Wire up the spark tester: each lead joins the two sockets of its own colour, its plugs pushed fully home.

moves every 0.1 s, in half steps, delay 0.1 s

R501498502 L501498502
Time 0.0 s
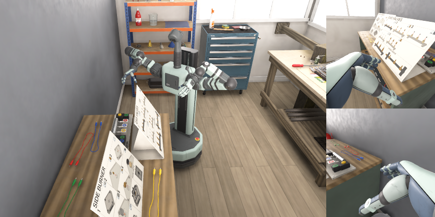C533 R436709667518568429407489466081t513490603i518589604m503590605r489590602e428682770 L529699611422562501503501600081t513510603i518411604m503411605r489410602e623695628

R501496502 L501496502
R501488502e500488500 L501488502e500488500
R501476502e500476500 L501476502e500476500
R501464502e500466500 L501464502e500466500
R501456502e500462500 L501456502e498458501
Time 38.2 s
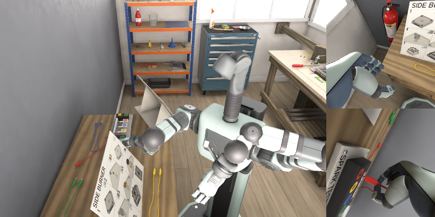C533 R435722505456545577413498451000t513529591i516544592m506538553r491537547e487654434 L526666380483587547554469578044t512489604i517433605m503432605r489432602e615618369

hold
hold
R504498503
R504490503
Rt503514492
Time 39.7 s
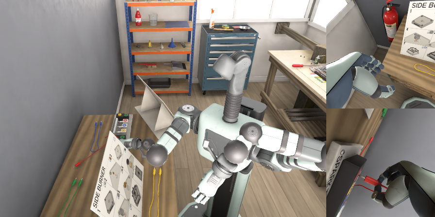C533 R434721505447534578415481451000t513529591i516543592m506538553r491537547e490675431 L526666380483587547554469578044t512489604i517433605m503432605r489432602e615618369

R502510502
hold
hold
hold
R500504502500500490500
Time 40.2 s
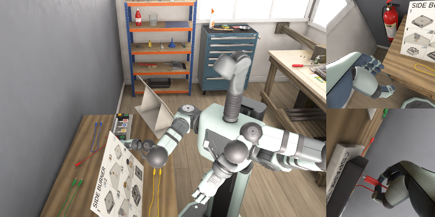C533 R434723505447533578415481451000t513529591i516544592m506538553r491537547e491677431 L526666380483587547554469578044t512489604i517433605m503432605r489432602e615618369

R500506502500500480500
R502506502500500476500
R502504502500500478500
R501516504499500486500
R501530504497500493500
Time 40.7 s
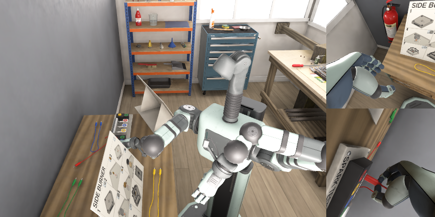C533 R434724505453541578413495451000t513530591i516544592m506538553r491537547e487663433 L526666380483587547554469578044t512489604i517433605m503432605r489432602e615618369

R499534504497500495500
R499530504497500495500
R499530504
R499526504
R495504503500500500500
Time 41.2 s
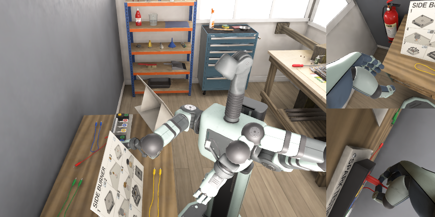C533 R434726505454542578413496450000t512530590i516545591m506538553r491537547e485663435 L527666380482587547554469578044t512489604i517433605m503432605r489432602e614618369

hold
hold
hold
hold
R497506504
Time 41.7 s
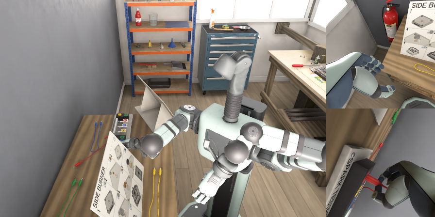C533 R434726505453542578413496450000t513530590i516543591m506538553r491537547e485663434 L526666380482587547554469578044t512489604i517433605m503432605r489432602e615618369

Rt503509496i501493495m500499502r500499502
Rt502501499i499504499m500500505r500498505
Rt502494501i499511500m500498507
Rt502494501i498511500m499499507r500498506
Rt502494501i498509501m499500505r500499504
Ri499503501
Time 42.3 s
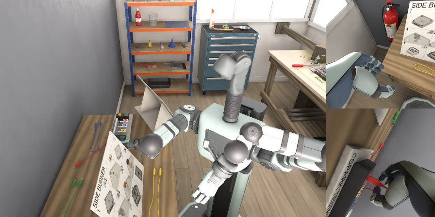C533 R433727505454542578413496450009t514524590i516554591m505536561r491534553e485663434 L526666380483587547554469578044t512489604i517433605m503432605r489432602e615618369

Rr500500501
Rt500501500
R504496503
R502494502498502500500
R500480500491510502500
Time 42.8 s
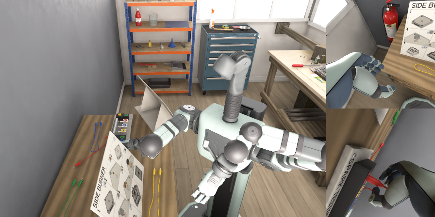C533 R433726506454542578413496451011t515523590i515556592m505537562r491534555e485663434 L526666380483587547554469578044t512489604i517433605m503432605r489432602e615618369

R500466500483522503500
R502448502473532503500
R499432504466540506500
R495416507464542506500
R488402508462542505500
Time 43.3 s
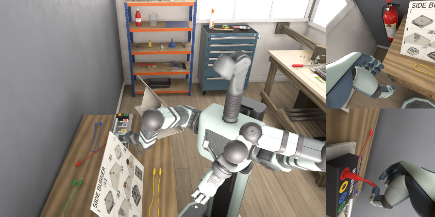C533 R433714506473558577404484478011t515523590i515556592m505537562r491534555e487637442 L526666380483587547554469578044t512489604i517433605m503432605r489432602e615618369

R484400511458534505500
R473400511454528506500
R458408508450522507500
R443422502448518509500e534456580
R427450490448518509500e502488533
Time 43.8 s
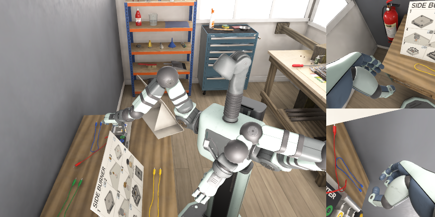C533 R426690507488585551403478513011t515523590i515556592m505537562r491534555e503604472 L526666381483587547554469578044t512489604i517433605m503432605r489432602e615618369

R415478478448516509500e470510511
R415508474450516509500e445518524
R417528475447516511500e432524546
R424548480445516510500
R434560484445516510500
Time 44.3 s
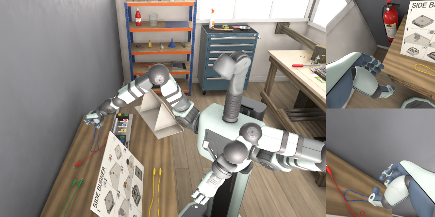C533 R403690499485599507409484538011t515523590i515556592m505537562r491534555e494605482 L526666380483587547554469578044t512489604i517433605m503432605r489432602e615618368

R446570486447516511500
R454578487450516509500
R459584490458514508500
R465588491468510506500
R473592491483504503500
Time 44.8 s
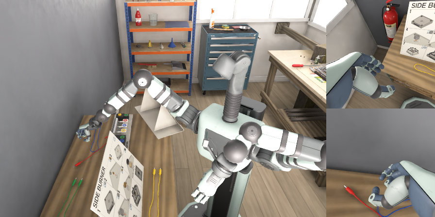C533 R388711494476591466416499555011t515523590i515556592m505537562r491534555e476619499 L526666381483587546554469578044t512489604i517433605m503432605r489432602e615618369

R477588492
R483578491500500502500
R488566490
R492548488
R496532491
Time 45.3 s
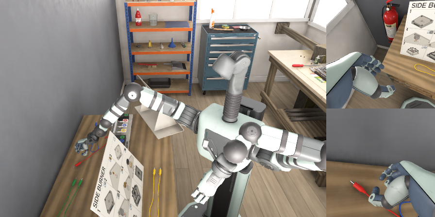C533 R382733491475589462417501556011t515523590i515556592m505537562r491534555e463636500 L526666381483587546554469578044t512489604i517433605m503432605r489432602e615618369

R499514496
R502504498
hold
hold
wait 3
R504496499
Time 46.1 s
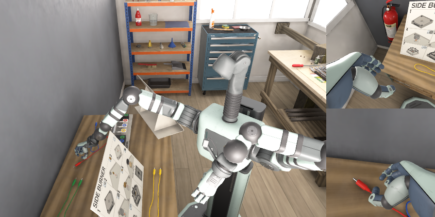C533 R382736490475589462417500556011t515523590i515556592m505537562r491534555e461641498 L526666381483587546554469578044t512489604i517433605m503432605r489432602e615618369

hold
hold
hold
R502510488
R502522478
R500528480
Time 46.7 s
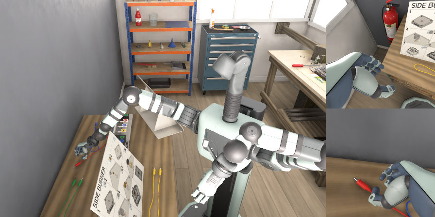C533 R382737489475589462417500556011t515523590i515556592m505537562r491534555e461641498 L526666381483587546554469578044t512489604i517433605m503432605r489432602e615618369

R498526487
R501522496
R504516499
R504508501
hold
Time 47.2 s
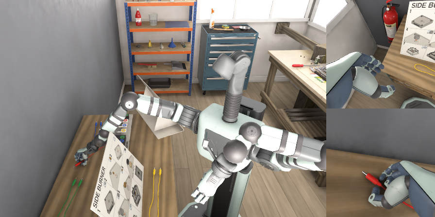C533 R381744486475589462417500556011t515523590i515556592m505537562r491534555e459647495 L526666381483587546554469578044t512489604i517433605m503432605r489432602e615618369

hold
Ri499500500
Rt500501500i500498500
R500502502t500504500i500495500
R498502502
Ri500495500
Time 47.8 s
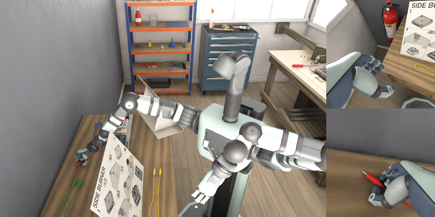C533 R381744486475589462417500556009t515524590i515554591m505537562r491534555e459647495 L526666381483587547554469578044t512489604i517433605m503432605r489432602e615618369

Rt499503500i500495500
R502502500
Ri500495500
R504494501t499498500i500499500
R504484501t500502499i501496498m500500499
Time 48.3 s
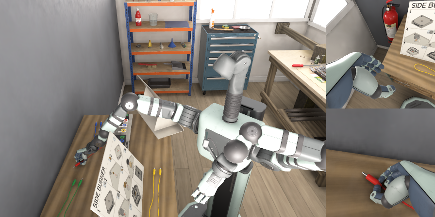C533 R380744486475589462417500556002t515528590i515548592m505537562r491534555e459648495 L526666381483587547554469578044t512489604i517433605m503432605r489432602e615618369

R502462500t501507496i502492495m500500497r500500498
R504442501t501507497i501493496
R504424501t501506498i501494498m500500497r500500497
R504420501m500500497
R505434505r500500498
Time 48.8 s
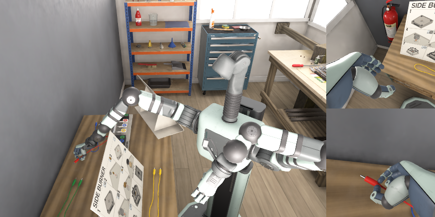C533 R381733486475589462417500556002t514527590i516546591m505537559r491534553e462639496 L526666381483587546554469578044t512489604i517433605m503432605r489432602e615618369

R507452507i501494496m500500497r500500498
R505476505
Rm500500498r500501498
Rm501500498r500501498
hold
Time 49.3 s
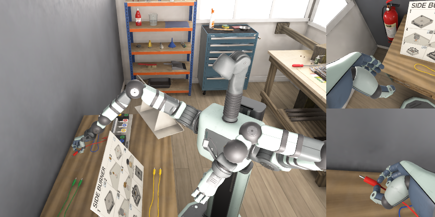C533 R381723487475589462417500556002t514527591i517546592m505537555r491534550e466632498 L526666381483587546554469578044t512489604i517433605m503432605r489432602e615618369

R502502498
R503534496i500495497m500501499r500501498
R501570496500500502500
R498584498
R498580498
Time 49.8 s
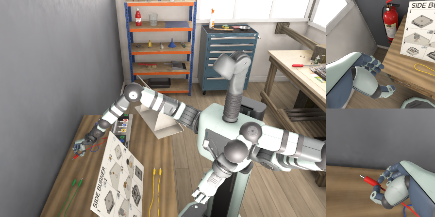C533 R381731486475589462417500556002t515527591i516546592m506538553r491535547e463637497 L526666381483587546554469578044t512489604i517433605m503432605r489432602e615618369

R502554498
R504530499
R504510499
Rt501509496i501494497r500501500
Rt501510495i502492496
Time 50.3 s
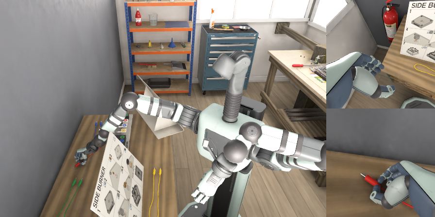C533 R380744486474589462417500556002t515527591i516546591m506538553r491536547e459647495 L526666381483587546554469578044t512489604i517433605m503432605r489432602e615618369

Rt501511495i502491496
Rt501509496i501493497
Rt500503499i497497498
R502500500502500498500t500499500i496500499
Ri498500499
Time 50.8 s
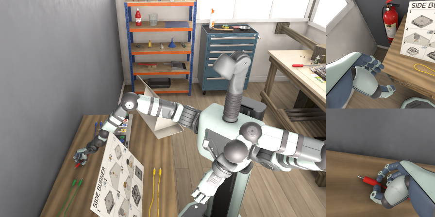C533 R380744486474589462417500556002t515528590i517547592m506538553r491537547e459647495 L526666381483587546554469578044t512489604i517433605m503432605r489432602e615618369

R504496503t500498500i500502500
R512474512t500498500i500502500
R518454522t500496500i499505500m500500501r500499501
R515462517t500495500i499508500m500499505r500498504
Rt500497500m500500505r500498505
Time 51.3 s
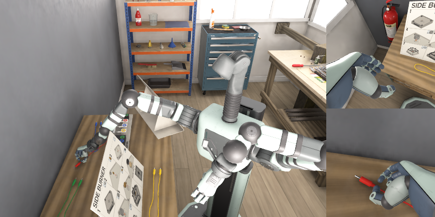C533 R382740489475589463417500556006t515525590i516549591m506538553r491536547e460643497 L526666381483587546554469578044t512489604i517433605m503432605r489432602e615618369

Rt499500500m500500505r500498506
Rm500500505
Rr500500503
hold
R501500494500498500500r500500501
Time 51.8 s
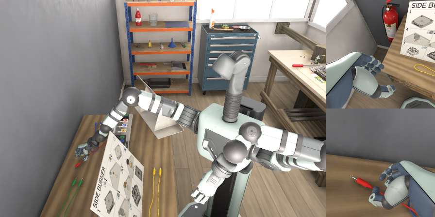C533 R382738489475589463417500556010t514523590i515556592m506537561r491534554e461641498 L526666381483587547554469578044t512489604i517433605m503432605r489432602e615618369

R497506485498494500500
R493514482
R494524487500498500500
R498524491
R501520496
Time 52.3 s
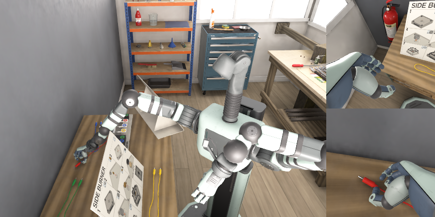C533 R381742486476589462416500553010t514523590i515556592m506537562r491534555e459645496 L526666381483587546554469578044t512489604i517433605m503432605r489432602e615618369

R502510500
R504504501
hold
hold
Rt500501501i500499500
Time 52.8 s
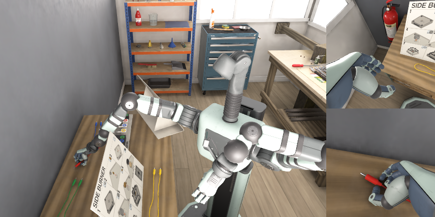C533 R381744486476589462415500553010t515524590i515556591m506537562r491534555e459648496 L526666381483587546554469578044t512489604i517433605m503432605r489432602e615618369

Rt500504501i500495501
hold
Ri500495500
Rt499502500i500495500
Rt499502500i500495500
Ri500495500
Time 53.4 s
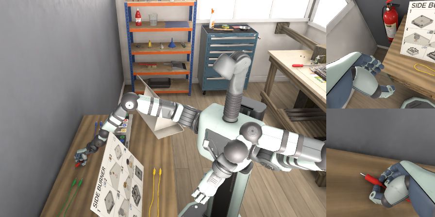C533 R381744486476589462415500553003t515527590i515549592m506537562r491534555e459648496 L526666381483587547554469578044t512489604i517433605m503432605r489432602e615618369

Rt499503500i500495500
Rt499499500i500499500
Rt500504498i501496497r500500499
Rt501509495i502492494m500500497r500500498
Rt501512494i503489493r500500497
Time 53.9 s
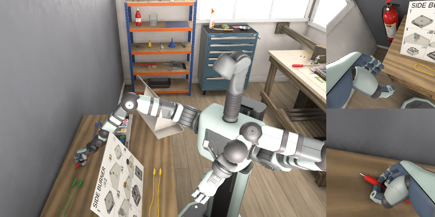C533 R381744486476589462416500553001t515528590i516546592m506537562r491534555e459648496 L526666381483587547554469578044t512489604i517433605m503432605r489432602e615618369

hold
Rt501512494i502489494m500500497r500500498
Rr500500498
Rm500500497r500500498
R502498500t500513494r500500498
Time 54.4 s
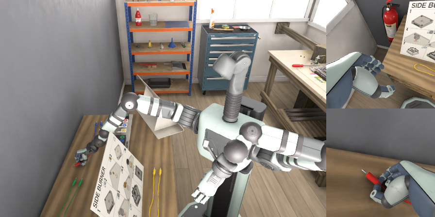C533 R381745486476589462415500553000t516529589i516544590m506537557r491534551e459648496 L526666381483587546554469578044t512489604i517433605m503432605r489432602e615618369

R504492501m500500498r500501498
R504482501
R502462500t501509496i502492496m500500498r500501498
R504442501t500506498i501495498m500500498
R504426501m500501498r500501499
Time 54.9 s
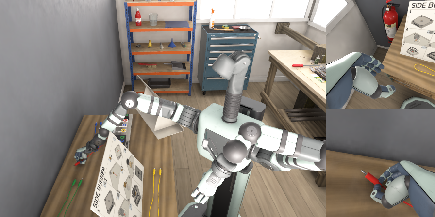C533 R381741486476589462415501553000t515529590i516544591m506537554r491535548e460645496 L526666381483587546554469578044t512489604i517433605m503432605r489432602e615618369

R504422501i501494497r500501499
R506434503r500501499
R505452507
R505474505
hold
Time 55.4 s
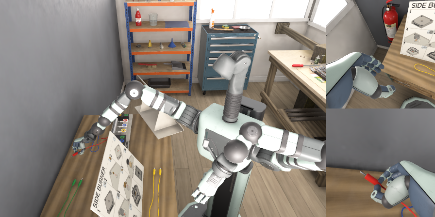C533 R381724486476589462415500553000t514529591i516544592m506538552r491536547e465633499 L526666381483587547554469578044t512489604i517433605m503432605r489432602e615618369

hold
hold
R508480514511498498500
R517464532523494494500
R531458554536492490500
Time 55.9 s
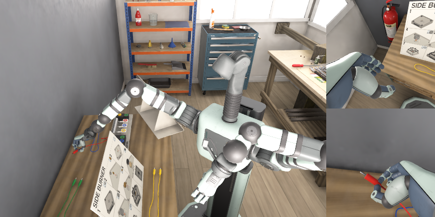C533 R382721489478592467415499552000t514529591i516544592m506538552r491536547e467631498 L526666381483587546554469578044t512489604i517433605m503432605r489432602e615618369

R543464577543492490500
R547472586545492488500
R549478588547492486500
R549482588547492486500
R551484589547492486500
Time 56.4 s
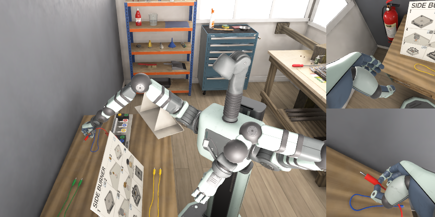C533 R394713511490599505410489542000t514529591i516544592m506538552r491536547e473621492 L526666381483587546554469578044t512489604i517433605m503432605r489432602e615618369

R551486587547492488500
R553488587547490488500
R555490586547490488500
R555492586547492488500
R555492586547492488500
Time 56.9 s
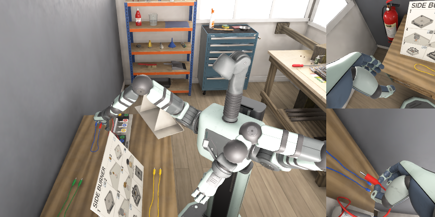C533 R408710537499588547405484528000t514529591i516544592m506538552r491536547e475620485 L526666381483587546554469578044t512489604i517433605m503432605r489432602e615618369

R558492584545492486500
R562492585545492486500
R562494583547492488500
R566496583547492488500
R565498577545492488500
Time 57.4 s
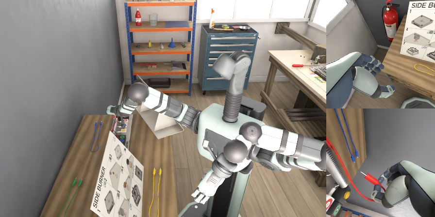C533 R424707561502560580402486513000t514529591i516544592m506538552r491536547e471627480 L526666381483587546554469578044t512489604i517433605m503432605r489432602e615618369

R558514562547492488500
R547534543545492488500
R528542524536492490500t501508496i501493496
R515540509528494493500t501507497i501494497
R506522501517498497500
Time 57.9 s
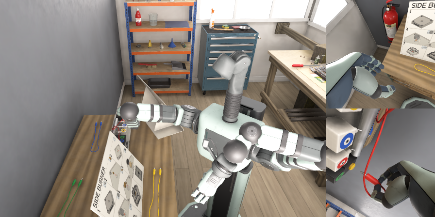C533 R435713574500525597400494502000t514529591i516544592m506538552r491536547e459651479 L526666381483587546554469578044t512489604i517433605m503432605r489432602e615618369

hold
hold
R504498501
hold
R502504502498500500500
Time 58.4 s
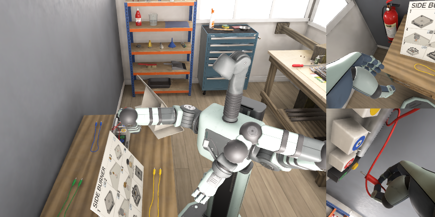C533 R436715574500520598400495501000t514530591i516544592m506538552r491536547e457659479 L526666381483587546554469578044t512489604i517433605m503432605r489432602e615618369

R501512506498500502500
R501518508495500503500
R501522508495500503500
R501520506
R501516504
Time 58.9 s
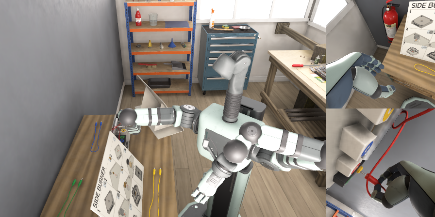C533 R435719575500523597400493501000t514530591i516544592m506538552r491536547e457662481 L526666381483587546554469578044t512489604i517433605m503432605r489432602e615618369

R502512500
R502508498
R502506500
hold
hold
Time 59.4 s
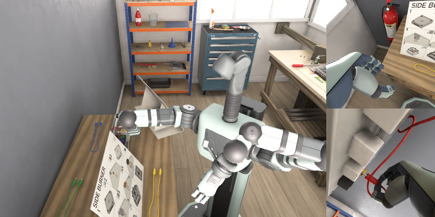C533 R435722576500523597400493501000t514530591i516544592m506538552r491536547e456665482 L526666381483587547554469578044t512489604i517433605m503432605r489432602e615618369

hold
hold
R504500499488500498500
R504502499479500494500
R502500500477500494500
R502504502479500494500
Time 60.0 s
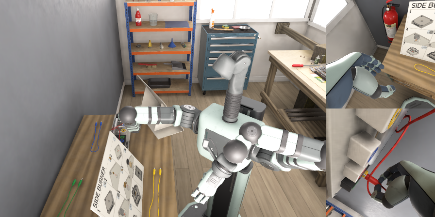C533 R435723575500533594400496502000t514530591i516544592m506538552r491536547e457659483 L526666381483587547554469578044t512489604i517433605m503432605r489432602e615618369

R500516502485500495500
R500528502490500498500
R499530504t503508496i502492495
R499532504494500499500t504509496i502491494
R499532504t504510496i502489494
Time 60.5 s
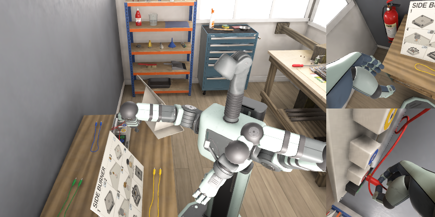C533 R435726575501541591400499501000t511530590i516545592m506538552r491536547e457655485 L527666380482587547554469578044t512489604i517433605m503432605r489432602e614618369

R499524504t504512495i502489493
R500510502498502500500t505513494i503487492
R504494501502502500500
R504492501504500501500
hold
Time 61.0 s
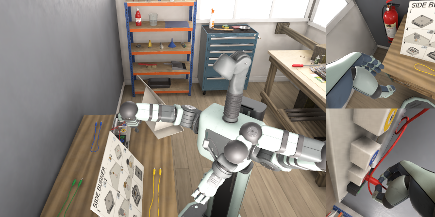C533 R435725575501541591400499502000t513530590i516544592m506538552r491536547e457654485 L526666381483587546554469578044t512489604i517433605m503432605r489432602e614618369

Rt503512494i503488492
Rt502508497i502492495
Rt502506498i501494497
R502496498t501503499i500498498m500499502r500500502
R503494494498500500500t501496500i499507499m499498506r500499504
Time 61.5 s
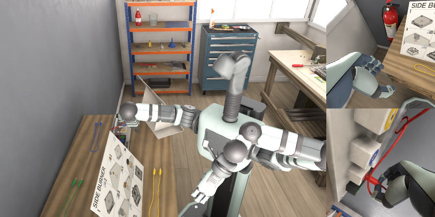C533 R435725575501540591400498501000t514530590i516544592m506538552r491536547e457654485 L526666381483587546554469578044t512489604i517433605m503432605r489432602e615618369

R503486486492502497500t501492501i499512499m499499506r500498508
R501474474483504495500t500492501i499512499m500500508
R499460463475506491500t500495500i499507500m500500505
R496448455469508490500r500500502
R492434446467508490500
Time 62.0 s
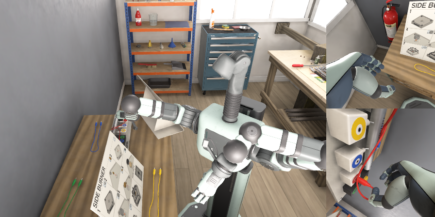C533 R434719569506553585400504505012t514522591i514557591m505536562r491534555e461643481 L526666381483587547554469578044t512489604i517433605m503432605r489432602e615618369

R487424441465508490500
R477424437465506490500
R468430431465506490500
R463446426465506490500
R458456421465506490500
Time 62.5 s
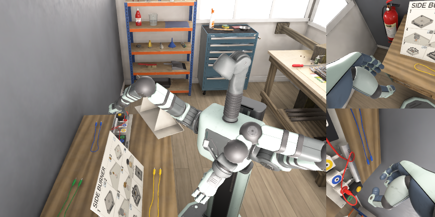C533 R428701550517576563402516508012t514522590i514557591m505536562r491534556e479618477 L526666381483587547554469578044t512489604i517433605m503432605r489432602e615618369

R456468419465504491500
R456478417465504491500
R457486415465502493500
R455492414465502493500
R454496416464502495500
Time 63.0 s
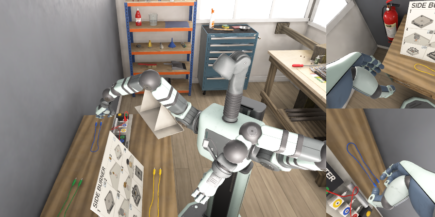C533 R416695526525590535403526504012t515522590i514557591m505536562r491534556e485612481 L526666381483587547554469578044t512489604i517433605m503432605r489432602e615618369

R455500414464500497500
R457504415464500497500
R457508415464500497500
R456514417464498499500
R454518416463498501500
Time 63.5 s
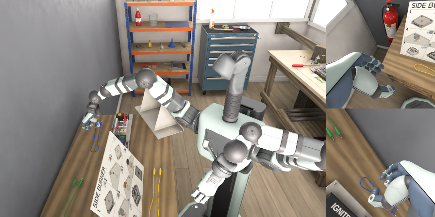C533 R403697502529596503404529495012t515522590i514557591m505536562r491534556e480615492 L526666381483587546554469578044t512489604i517433605m503432605r489432602e615618369

R456522417465498504500
R458528417464498506500
R462536420464498508500
R463544424464498508500
R466554431466498510500
